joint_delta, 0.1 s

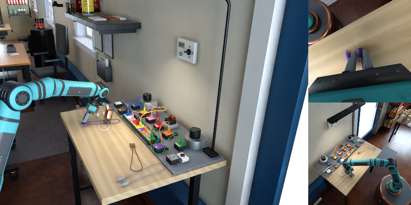R joints -8 23 85 19 94 41, 778 169 26, -40 28 -87, 58 82 0, 20. Camera -128 -1201 802, 70 61 -38, 66 -75 2

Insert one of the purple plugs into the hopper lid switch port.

R499500509501491499500
